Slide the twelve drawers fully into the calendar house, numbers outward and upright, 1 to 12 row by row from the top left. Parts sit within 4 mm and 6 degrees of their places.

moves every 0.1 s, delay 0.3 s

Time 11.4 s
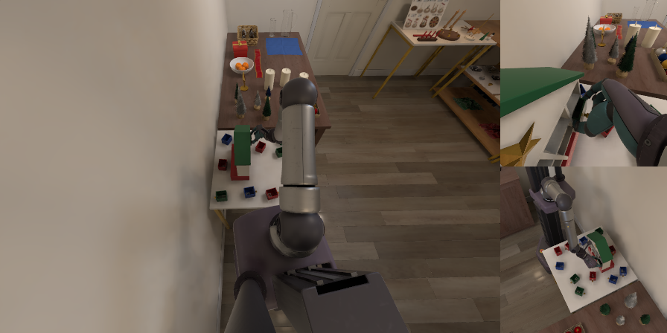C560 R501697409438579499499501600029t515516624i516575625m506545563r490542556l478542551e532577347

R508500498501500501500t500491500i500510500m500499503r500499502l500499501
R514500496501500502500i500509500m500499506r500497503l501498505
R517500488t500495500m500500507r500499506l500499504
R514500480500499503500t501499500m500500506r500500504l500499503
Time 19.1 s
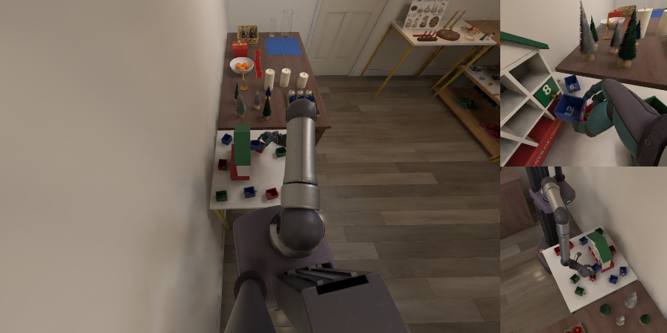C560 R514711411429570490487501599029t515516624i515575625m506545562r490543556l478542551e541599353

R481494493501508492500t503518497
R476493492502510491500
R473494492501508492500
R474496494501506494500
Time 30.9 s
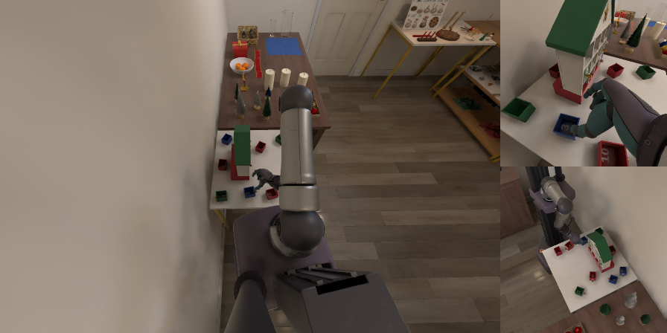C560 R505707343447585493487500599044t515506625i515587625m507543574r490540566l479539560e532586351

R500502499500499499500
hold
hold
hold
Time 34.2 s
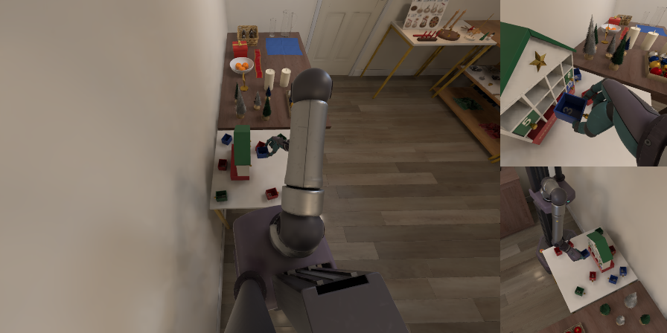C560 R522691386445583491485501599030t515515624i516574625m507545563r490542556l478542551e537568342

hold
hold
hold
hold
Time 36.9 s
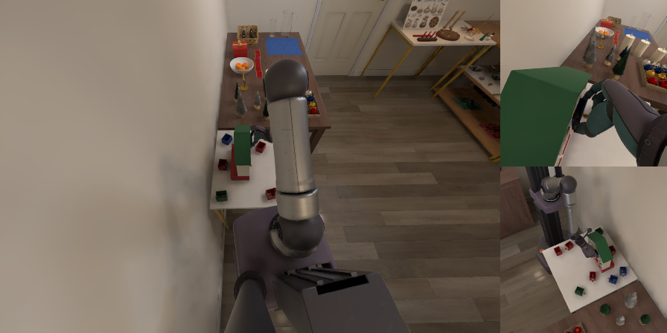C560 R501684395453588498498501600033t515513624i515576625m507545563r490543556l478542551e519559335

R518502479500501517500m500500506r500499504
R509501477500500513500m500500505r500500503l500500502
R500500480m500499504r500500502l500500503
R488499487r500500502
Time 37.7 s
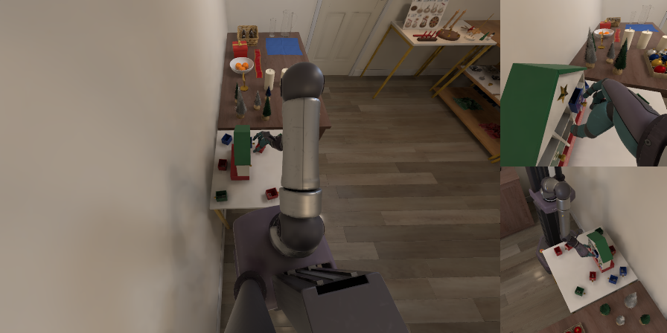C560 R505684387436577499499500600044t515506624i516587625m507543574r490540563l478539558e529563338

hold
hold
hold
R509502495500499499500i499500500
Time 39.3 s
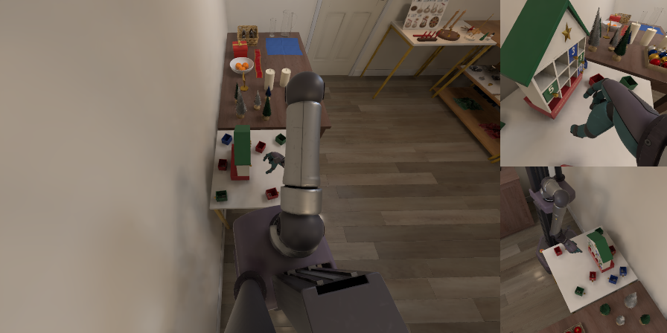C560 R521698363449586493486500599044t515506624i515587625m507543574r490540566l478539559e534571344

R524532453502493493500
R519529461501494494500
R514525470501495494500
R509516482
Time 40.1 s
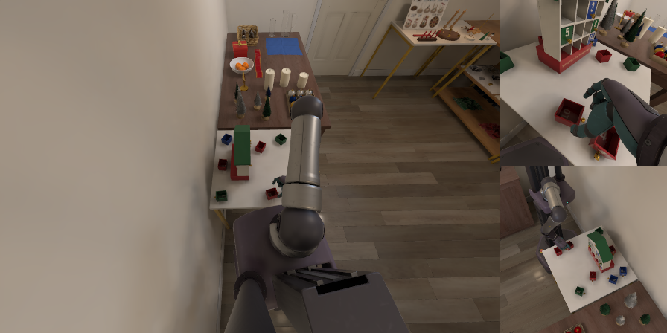C560 R535717335463592490472500596044t515506624i515587625m507543574r490540566l478539559e544595352

R500505499t500504500i501495500
R500511499
R500517499t500504500i500495500
R500518499t500504500i500495500
R500514499i500495500
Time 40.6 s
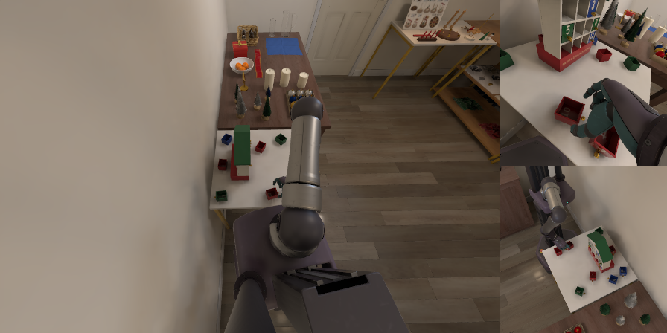C560 R536718335464593490472500596042t515507624i515586625m507543574r490540566l478539559e545596352

R500509499t500503500i500495500
R500505499t500504500i500495500
Rt500504500i500495500
Rt500502500i500498500
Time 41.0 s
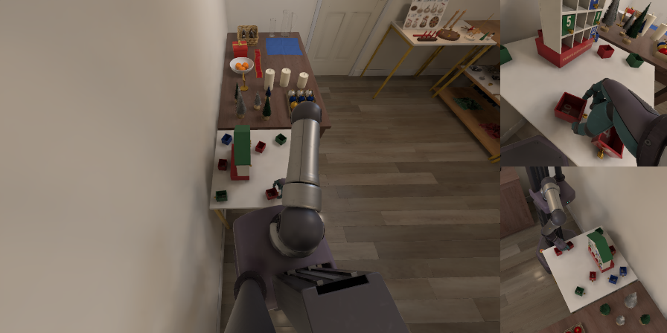C560 R536724335464593489472500596034t515512624i515579625m507543574r490540566l478539559e546601353

Rt501508499i501491499m500500499r500500499l501500499
Rt501515498i502485497m500500497r500500497l501500497
R500498501t501517497i502483496
R498491507500501501500t501519497i502481496m500500497r500500497l501500497
R495482516500502502500m500500497r500500497l501501498
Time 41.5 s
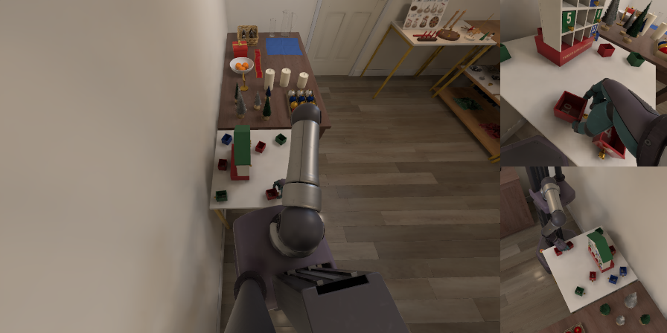C560 R536725335464593490472500596030t515514624i515576626m507543574r490540566l478539559e546603353

R491476530499503503500i502482496m500500497l501501498
R487475544499504504500m500500497r500500497l500500498e480461495
R483478555498505505500
R480481560499505505500m500500497r500501497l500500498
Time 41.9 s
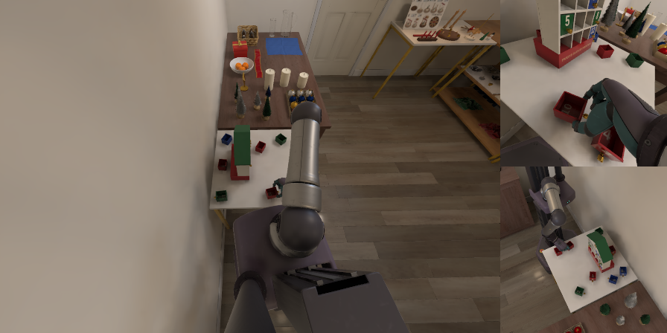C560 R535723337463592490473500596029t515515624i515574625m507543570r490540562l479539555e545600352

R478484563499505505500
R477486563499505505500
R474489562499505505500m500501498r499501499l500501499
R472491558499505504500
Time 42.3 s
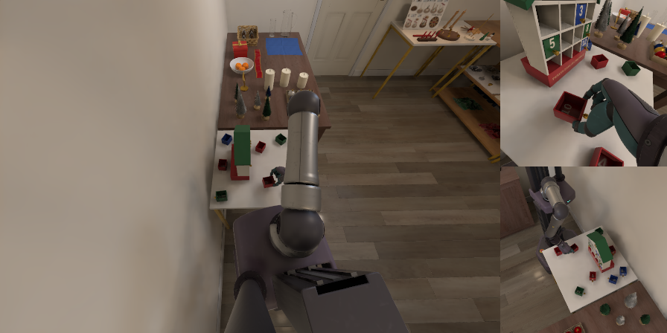C560 R532717350459591490477500597029t515515624i516574625m507543567r490540559l479540553e540589351

R470493547500505504500e482495499
R471494534500504503500m500501499r500501499l500501499
R479497519
R489498509
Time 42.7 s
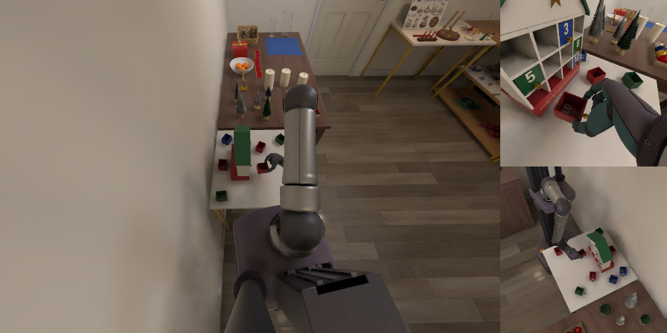C560 R523712372453588491483501598030t515515624i516574625m507544564r490541557l479541552e535583349

R496499503500501501500
hold
hold
hold
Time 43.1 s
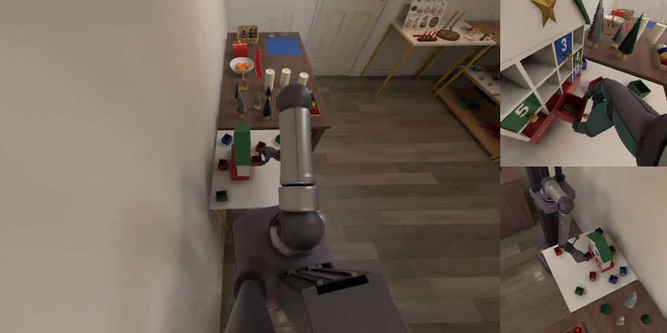C560 R515711381451587492486501599030t515515624i516574625m507545563r490542556l478542551e531582349

R497499499500499500500
R494499500
R492501501499498500500
R492502502
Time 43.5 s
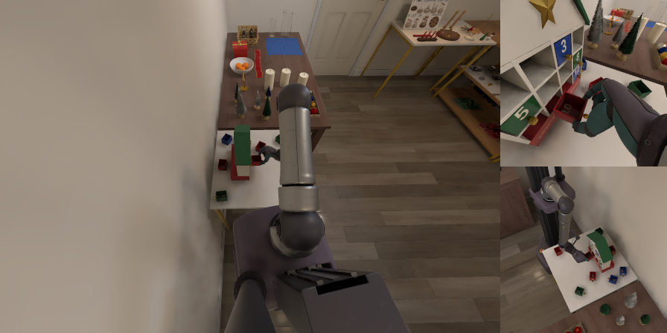C560 R515711382450586492487501599030t515515624i516574625m507545563r490542556l478542551e531583349

R490500500500502498500
R487497497501505495500
R481494494502508492500
R477493492502509491500t503519497i501483496r500501500
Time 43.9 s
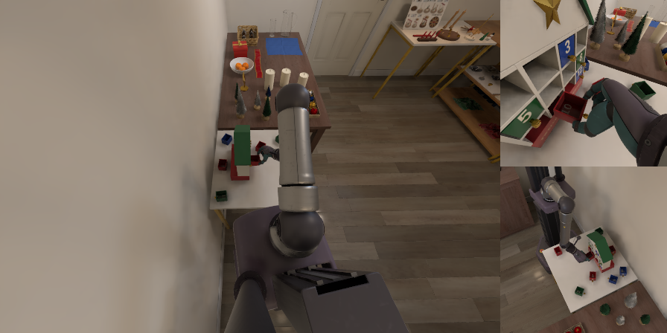C560 R512712382450586491485502599030t515515624i516574625m507545563r490542556l478542551e530583349

R474494492501508492500
R475496494501506494500
R482498496
hold
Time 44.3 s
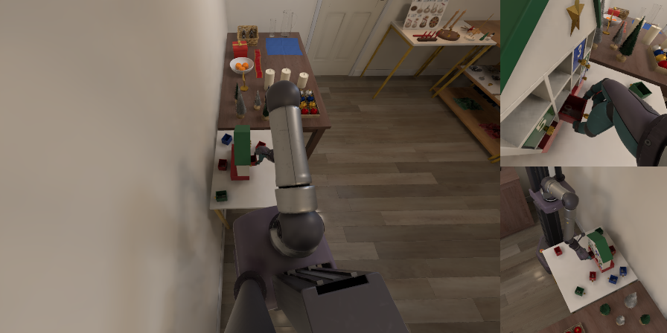C560 R508710381455589495492501600030t514515624i516574625m507545563r490542556l478542551e522579347

hold
hold
hold
hold
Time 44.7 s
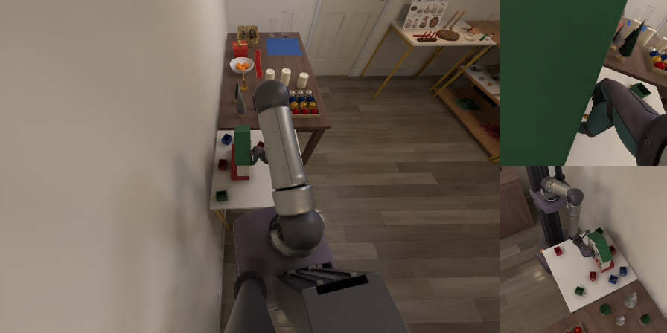C560 R501710380460592498497501600030t515515624i515574625m507545563r490543556l478542551e514577345

R501500500t501514498i501487498
Rt500505500i500496500
Rt500499500i500501500
R502500499500500501500t500497500i500503500
R509501498500501506500t500495500i500505500
R516501495500502511500t500490500i500512500m500499505r500499502l500498504
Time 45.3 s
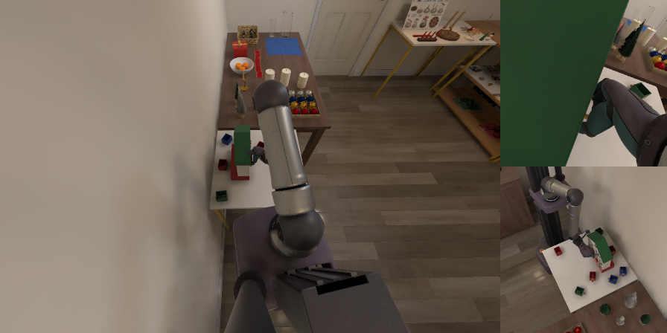C560 R501710380460592498497501600031t515514624i514575625m507545563r490543556l478542551e513577345

R520502487500502516500t500494500i501509500m500498507r500498506l500499503
R518501480500501517500t500498500m500498507r500499504l501498506
R509500477500500514500m500500506l501499504
R500500480m500500504r500500502l500500503
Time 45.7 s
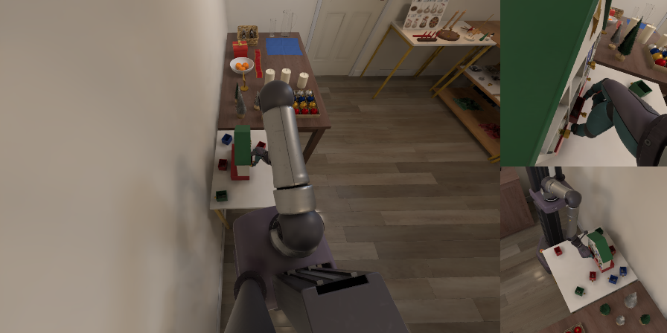C560 R504710380454589499498501600043t515506625i514584626m507544565r490542558l478540553e517579346

R488499487m500501503l500500502
R480500493r500500502
R481500497r500500502
Rr500500502l501500501e488500499
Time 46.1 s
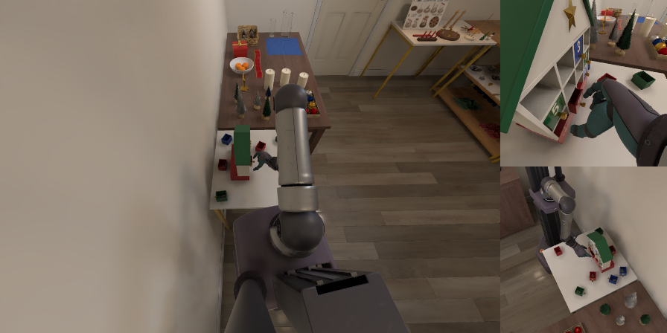C560 R506710373442581499499500600044t515506625i515587625m507543573r490541562l478540557e528583349

Rr500500502
hold
Rr500499501
Rr500499501
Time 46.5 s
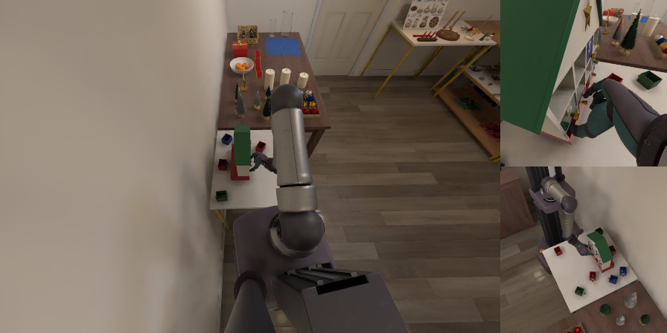C560 R500710372442581499499500600044t515506625i515587625m507544574r490541564l479539559e525583349

R506499499t500499500i500502500
R515499499
R523499492501499498500i500501500
R526500480501496494500
R521502463501492488500
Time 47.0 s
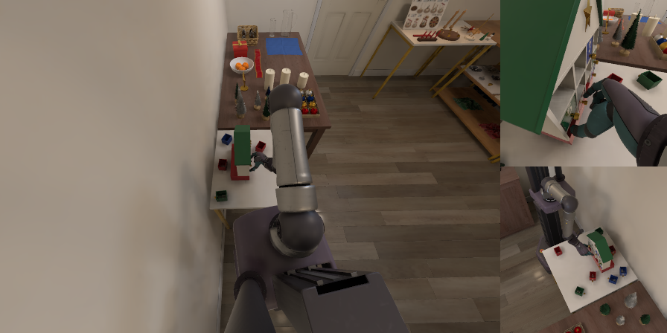C560 R501710372442581499498500600045t515506625i515588625m507544574r490540566l479539559e524583349

R513503448502489484500
R503505439502486480500e464500496
R493505435503484479500e451502495
R482505439503482478500e438504489
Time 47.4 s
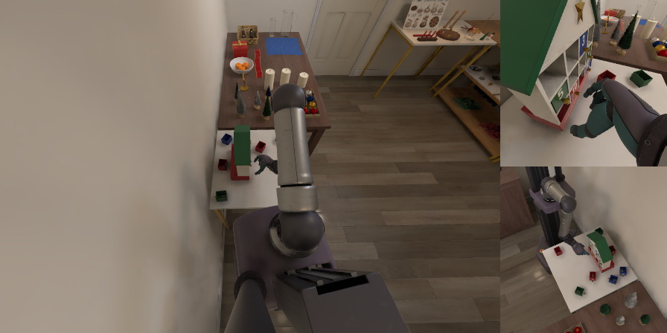C560 R508711365448586497494500600046t515506625i515588625m507544574r490540566l479539559e526583349

R472505445504480478500
R461506455505478477500
R450506465505477477500
R442505477506476477500
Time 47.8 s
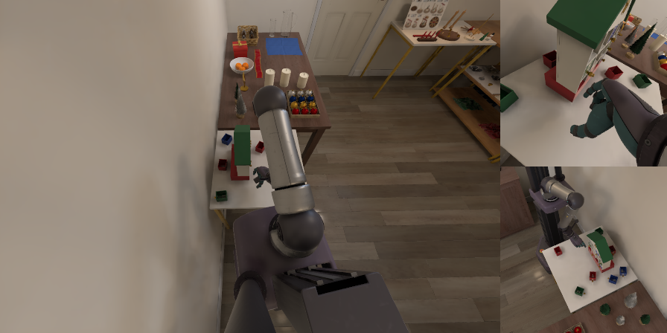C560 R507713346470595493476500597046t515506625i515588625m507544574r490540566l479539559e513583348

R439504489505476479500
R442502499505478482500
R449500507504481485500
R455499515503483488500
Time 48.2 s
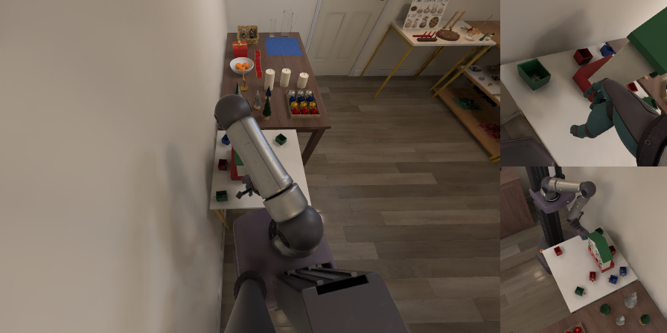C560 R492715336497600494453504588046t515506625i515588625m507544574r490540566l479539559e488582337

R459498523502484489500
R461497531502483490500
R463496537502482491500
R466496544502482492500
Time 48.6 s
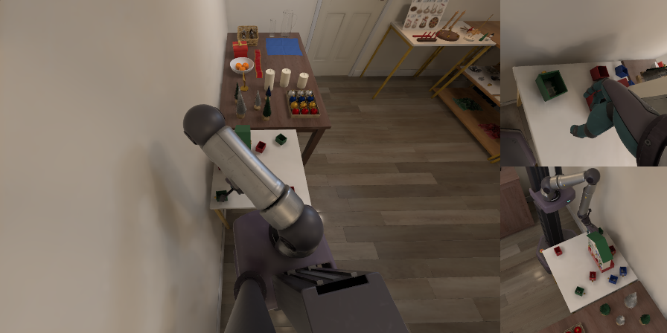C560 R476716339515599500436510576046t515506625i515588625m507544574r490540566l479539559e472576320

R470496550502481493500
R474498553502481494500
R480501554501482495500
R484504552501483496500
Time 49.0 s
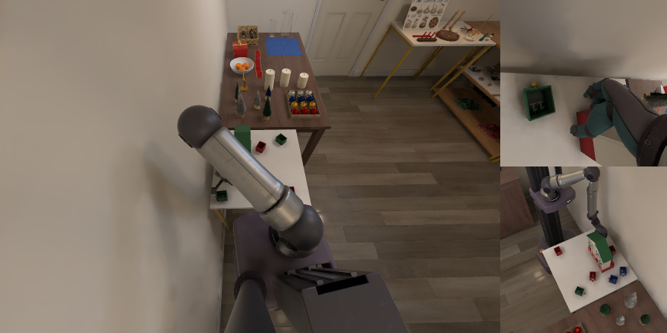C560 R465715351525597505424516562046t515506625i515588625m507544574r490540566l479539559e470574316

R489507550501484497500
R492509545501486498500
R494509539501488498500
R497507529501492499500
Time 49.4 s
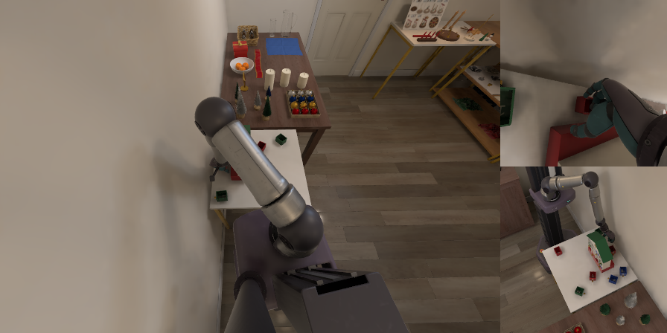C560 R458715366529595511415521548046t515506625i515588625m507544574r490540566l479539559e478575326

R499503517501495500500
hold
hold
hold
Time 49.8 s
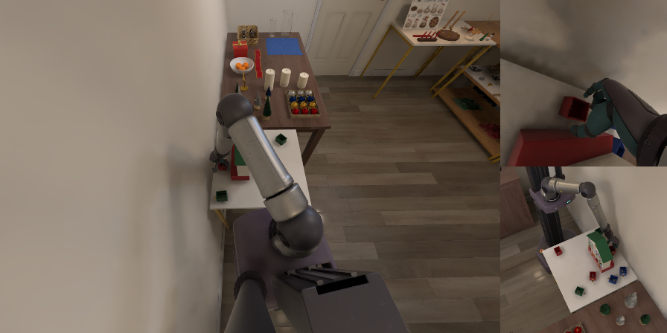C560 R456719380530594516409523535046t515506625i515588625m507544574r490540566l479539559e489582337

hold
R501500499
hold
R502500499
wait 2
R501505499t500504500i500495500
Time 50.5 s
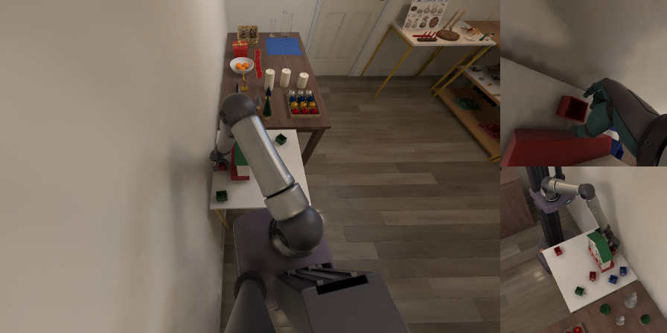C560 R456719382529594517409522534046t515506625i515588625m507544574r490540566l479539559e491583339

R501511499
R501516499i500495500
R501517499t500503500i500495500
R500514500t500503500i500495500
R500509499t500503500i500495500
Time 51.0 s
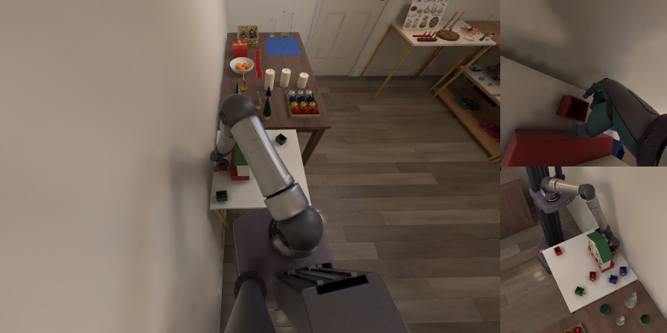C560 R456720381529594517409522534041t515508625i515585625m507544574r490540566l479539559e491584339

Rt500503500i500495500
R501501499t500499500i500499500
Rt500505500i500495500r500500499
Rt501513499i501489499m500500497r500500497l500500498
